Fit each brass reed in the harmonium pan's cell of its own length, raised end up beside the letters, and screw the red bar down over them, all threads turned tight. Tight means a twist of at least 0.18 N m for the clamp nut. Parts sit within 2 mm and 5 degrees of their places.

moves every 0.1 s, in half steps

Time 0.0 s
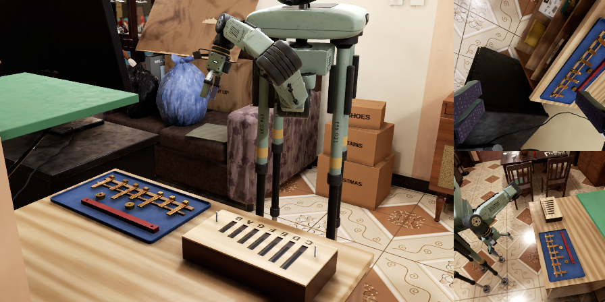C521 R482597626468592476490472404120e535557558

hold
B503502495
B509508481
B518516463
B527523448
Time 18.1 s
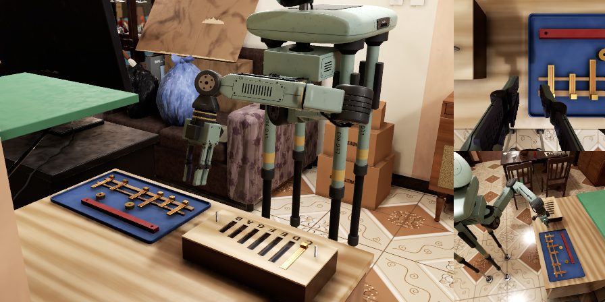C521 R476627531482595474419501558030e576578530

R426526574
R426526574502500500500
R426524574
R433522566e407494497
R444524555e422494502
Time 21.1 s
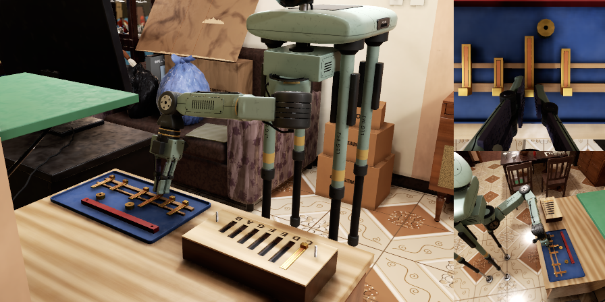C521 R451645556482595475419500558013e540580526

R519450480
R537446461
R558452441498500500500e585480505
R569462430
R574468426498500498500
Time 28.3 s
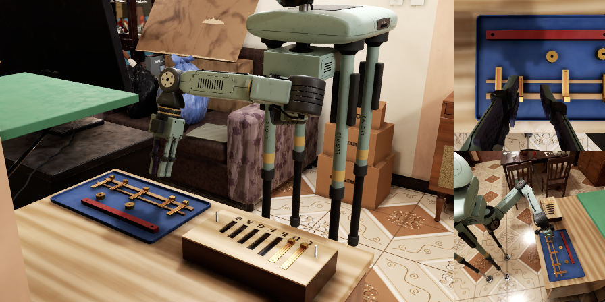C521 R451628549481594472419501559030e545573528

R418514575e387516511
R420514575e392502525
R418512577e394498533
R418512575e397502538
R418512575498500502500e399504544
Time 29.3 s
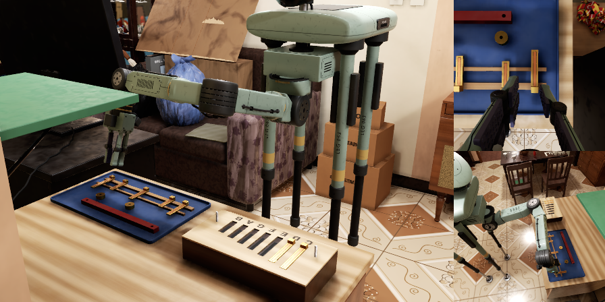C521 R410636585481594471419501558030e494577547

R493516507
hold
hold
hold
R500510500
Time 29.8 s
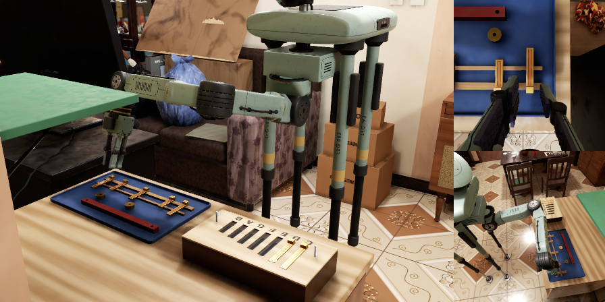C521 R409638586480594471419500558030e493578548

R498522500
R498532500
R498534498500500500493
R500530500
R500518500
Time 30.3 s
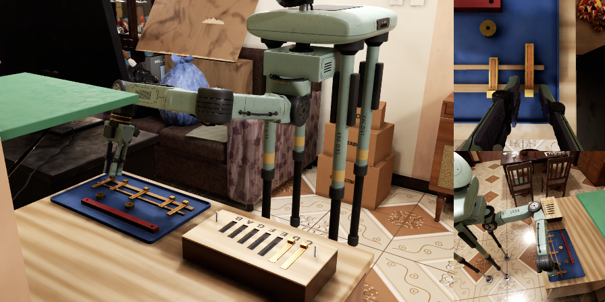C521 R409645586480594472419500558024e492583547

R500508500
hold
hold
R500500500500500500477
hold
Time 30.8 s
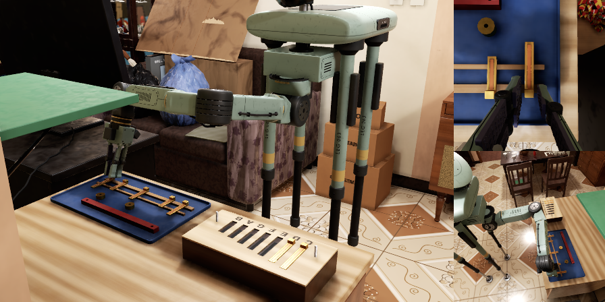C521 R409646586480594472419500558021e492583547

hold
hold
hold
hold
hold
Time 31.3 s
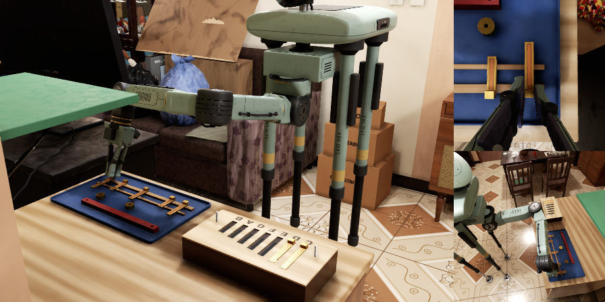C521 R409646586480594472419500558013e492583547

hold
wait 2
R500484500e504486500
R504468496e508478499
R519454482e525472488
R539454465e546474472
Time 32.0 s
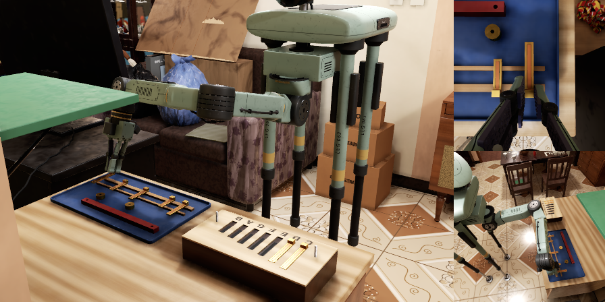C521 R411641585480594472419500558013e494580546

R560460443e569478456
R575474430e584486449
R578484428498500498500e591488453
R580486425e593488458
R578486428e595492464
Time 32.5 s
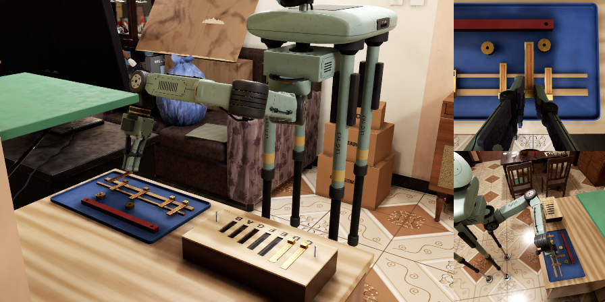C521 R429633567479593471419500559013e516575534

R580484425498500498500e600496468
R580484425e598498476
R578486428498498496500e597496482
R580486425e601500488
R578484428498500498500e602502494
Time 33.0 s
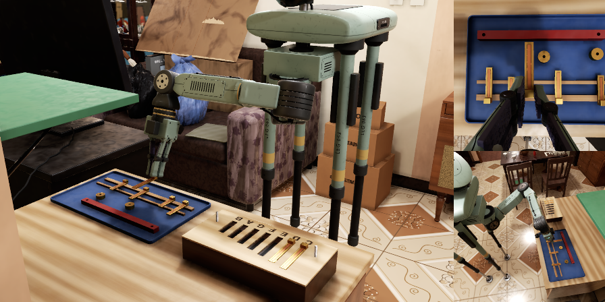C521 R451629548481593469419502558013e544575528

R578484428496500498500e602506498
R580484425e603508504
R580486425498500498500e599512510
R578486426498500498500e594510517
R578486426
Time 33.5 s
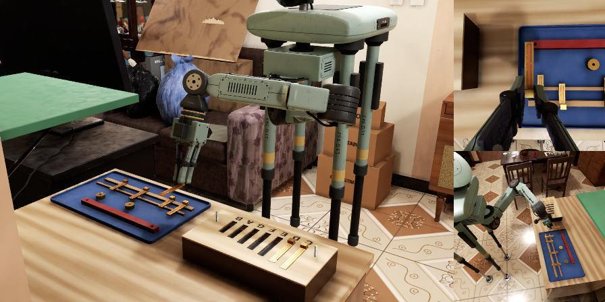C521 R472625528481593467419504559013e572577529

R578486426498500498500
R580490425496500498500e582516528
R580492425e577516530
R582494425e571516532
R582496425498498498500
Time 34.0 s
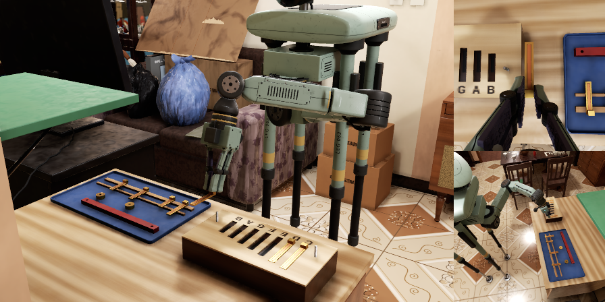C521 R493623508482592466419506559013e593583536

R582498425
R582500423496500498500
R578500426e542514529
R578500428496500498500
R580498427
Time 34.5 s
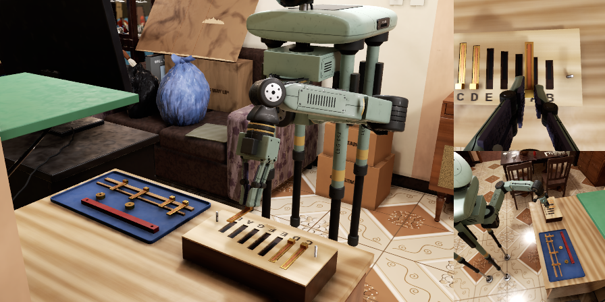C521 R515622488483592464419508559013e607588544

R575504432e526514520
R560520443
R543534460
R522536480
R507528493
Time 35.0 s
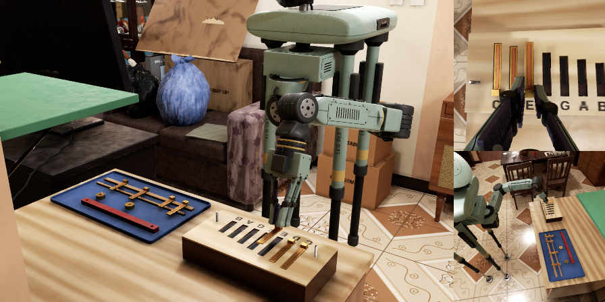C521 R529628476483591463419508558013e612594548

R500514500
hold
hold
R500500500
R500504500
R500510500
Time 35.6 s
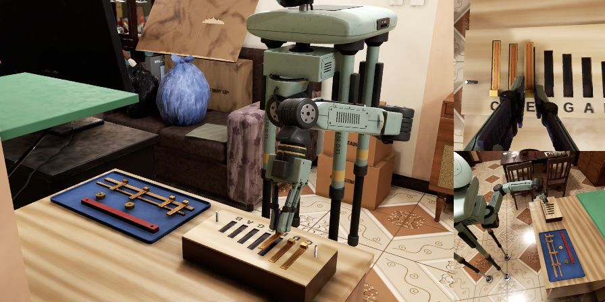C521 R529631476483591463419509558013e612595548

R500512502
R500510502
R500508502
R500508502
R500506502
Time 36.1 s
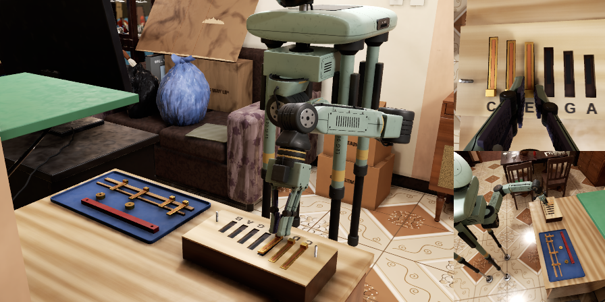C521 R529633476483591463419509558013e612597548

R500504502504500502500
R500502500510500503500
R500504498512500505500
R502504498512500505500
hold
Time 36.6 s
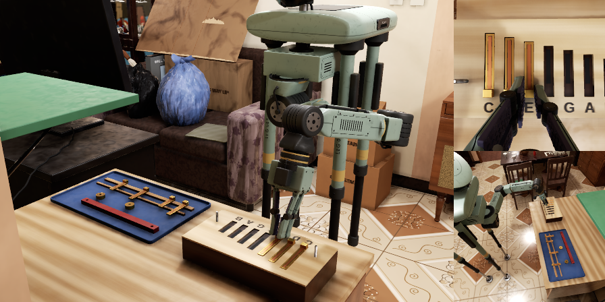C521 R529634476480594471419501559013e611598547

R500500500
R500500500500500500500
hold
R500500500500500500510
R500500500500500500506
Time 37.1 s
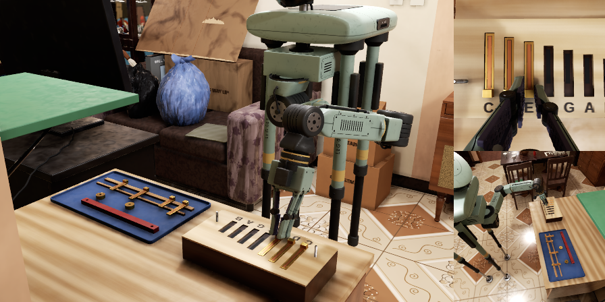C521 R529634476480594471419501559015e611599547

hold
hold
R500498500
R500484500e498482500
R498468502
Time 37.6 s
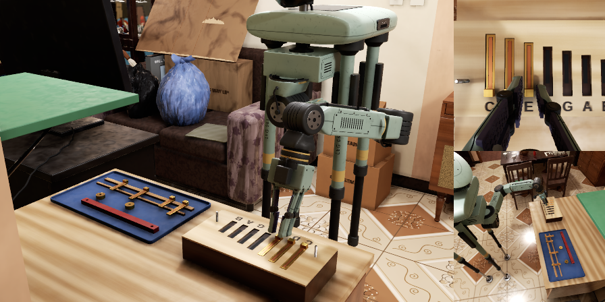C521 R529632476480594471419500559019e611597547

R491448511
R476444526500500500511
R454464550
R437486569502500498500e485478489
R432498578e481476487
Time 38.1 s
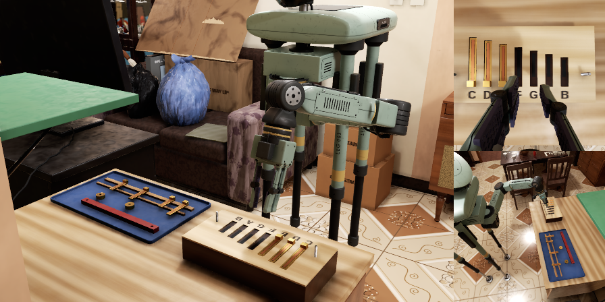C521 R519622488481594472419501559030e608591545

R432500578502500500500e477476486
R430500578504500500500
R430500580
R432502578e460478477
R430502580502500500500
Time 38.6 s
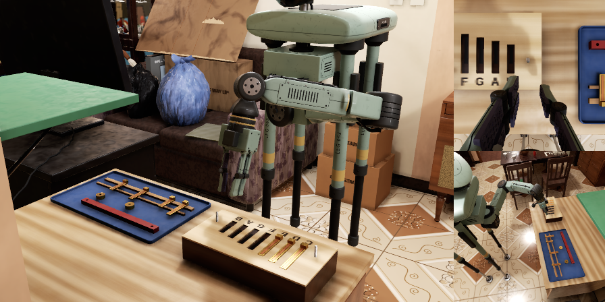C521 R500623509481594473419501558030e600585540

R430506578504500500500
R432514576e442482473
R434522576e442482475
R434526576502500500500e434486473
R436534573e426494472
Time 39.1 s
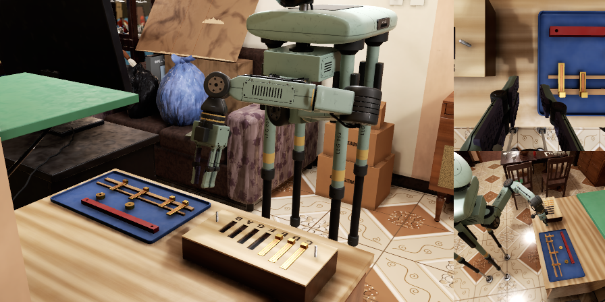C521 R482628529482595474419500558030e584580533

R437540569e424496474
R449538560502502500500e432496481
R460534547
R476528526
R491522511
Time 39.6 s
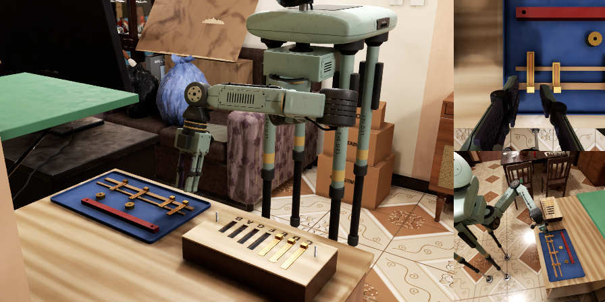C521 R471637541482595475419500558030e568579528

R498512504
hold
hold
R500502500
R500510498
R500522500
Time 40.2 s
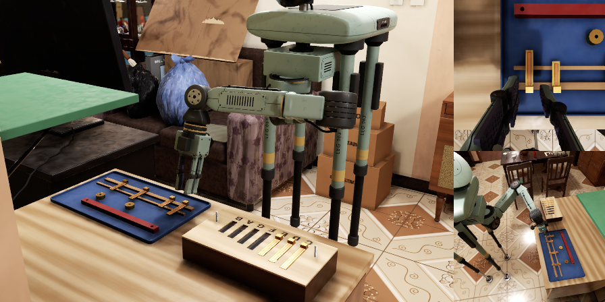C521 R471639541482595475419500559030e568581528

R498532500
R498534500500500500493
R500528500
R500518500
R500510500
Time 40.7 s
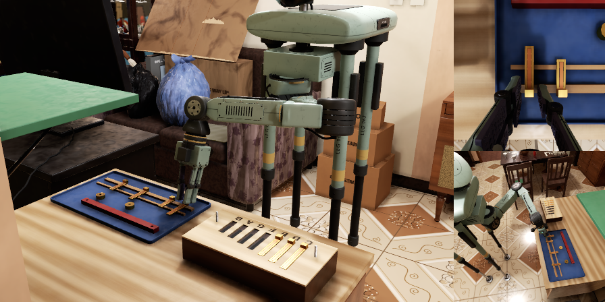C521 R471646541482595475419500559023e567585526

hold
hold
R500500500500498500477
hold
R500500500500500500500
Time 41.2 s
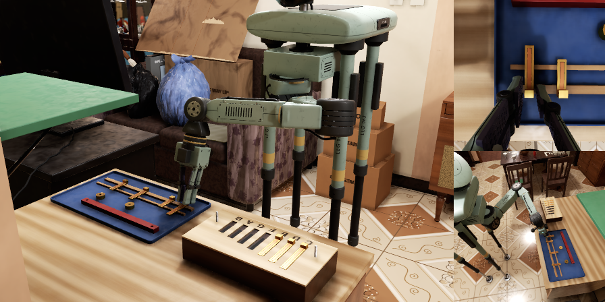C521 R471647541482595475418500558015e567585526

hold
hold
hold
hold
hold
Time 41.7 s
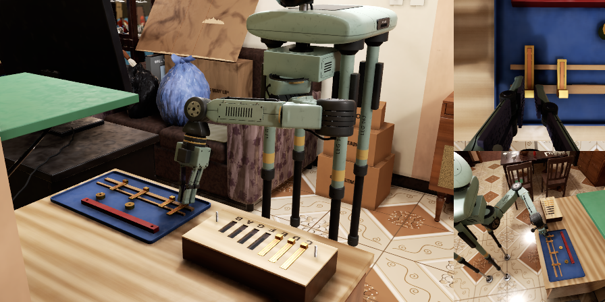C521 R471647541482595475419500558013e567585526

R500482500e500484504
R502464498
R515446483
R529436464
R546438444498500498500
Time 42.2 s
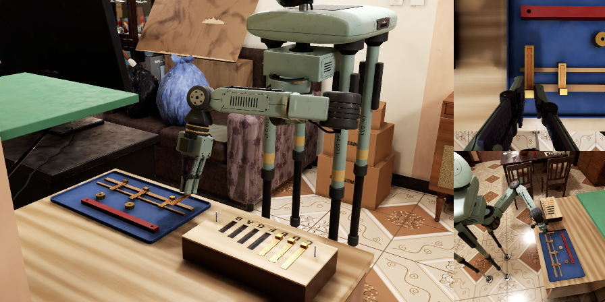C521 R474636538482595475419500558013e572581528

R559442429496500498500e570484526
R564454423496500498500e570492528
R568460420496500498500e571498530
R570470418496500496500e565504529
R572478416494500496500e558510527
